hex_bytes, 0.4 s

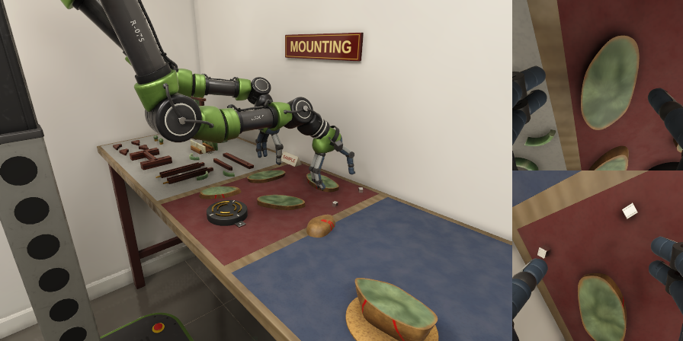R 224 406 924, 26 96 -6, -91 23 -34, 92, tips 0 -55 145, 12 54 146, -12 54 147. L 35 410 1131, 0 100 -6, 49 -5 -87, 92, tips 0 55 145, 12 -54 147, -12 -54 147. Base. Camera 480, -1 38 93, 100 4 0

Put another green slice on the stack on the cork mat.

5CE7D484E63470D7AE4478008008008008008008008008008057FF803800800800439800800800800800800800800800800800800
